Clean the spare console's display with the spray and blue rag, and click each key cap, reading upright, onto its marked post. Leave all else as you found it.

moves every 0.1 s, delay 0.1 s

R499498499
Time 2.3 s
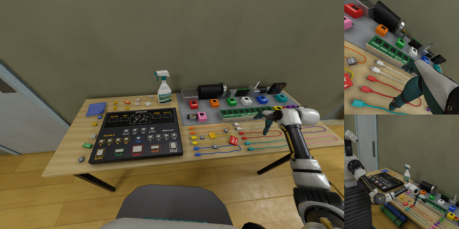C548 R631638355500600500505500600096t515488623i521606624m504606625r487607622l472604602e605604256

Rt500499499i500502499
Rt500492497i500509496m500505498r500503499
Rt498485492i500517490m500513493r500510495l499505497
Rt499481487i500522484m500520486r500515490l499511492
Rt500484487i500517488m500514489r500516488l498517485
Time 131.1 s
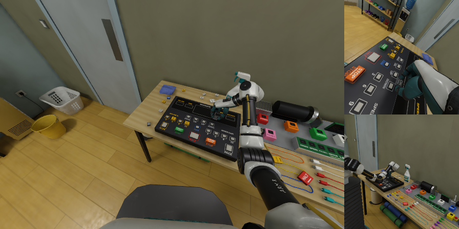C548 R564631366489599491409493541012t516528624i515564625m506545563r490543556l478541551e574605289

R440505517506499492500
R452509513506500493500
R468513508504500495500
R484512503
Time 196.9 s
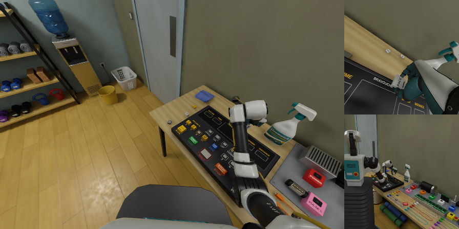C548 R607633351500600500586500552019t515524624i515570625m506545563r490542556l478542551e570622269

hold
R498499500
hold
R498499500
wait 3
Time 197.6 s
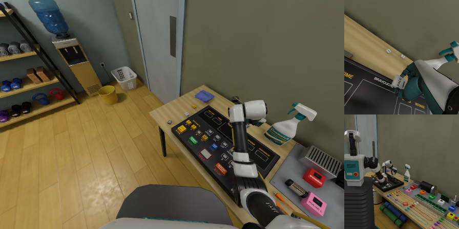C548 R607633351500600500586500552019t515524624i515570625m506545563r490542556l478542551e569622269

B500501498
B502506492
B504512482
B506519472
B508525463
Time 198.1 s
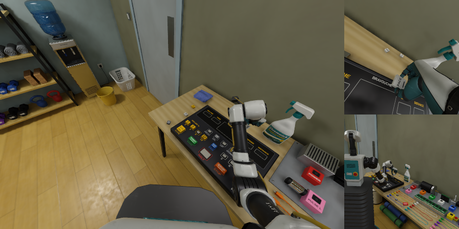C548 R606633351500600500586500552019t515524624i515570625m506545563r490542556l478542551e568622269

B510531455
B512535448
B514540440
B516543435
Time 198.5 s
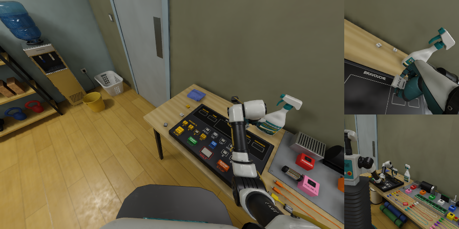C548 R606633351500600500585500552019t515524624i515570625m506545563r490542556l478542551e567622269

Rt500511498r500501500 B517547429
B518550425
B519552422
B520553420
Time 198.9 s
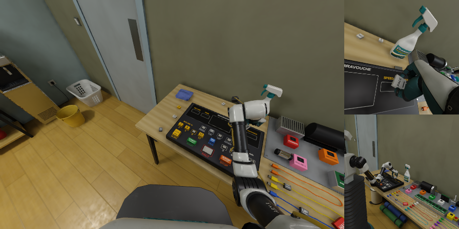C548 R606633351500600500585500552019t514524624i515570625m506545563r490543556l478542551e567622268

B520553419
B520553420
B520553420
B519550424
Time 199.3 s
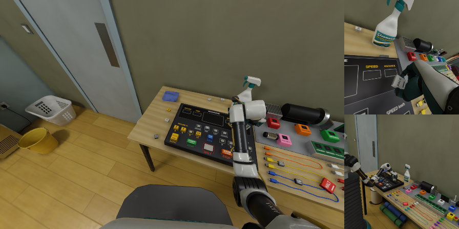C548 R607633351500600500585500552019t514524624i515570625m506545563r490543556l478542551e568622268

B518548427
B516545432
B515541438
B513537444
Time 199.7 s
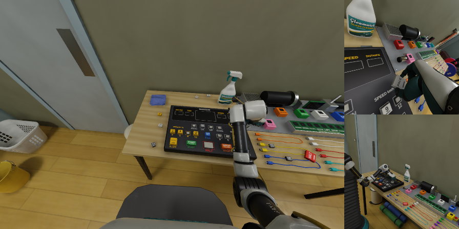C548 R607633351500600500585500552019t514524624i515570625m506545563r490543556l478542551e570622269

B511532452
B509528459
B507522468
B505515477
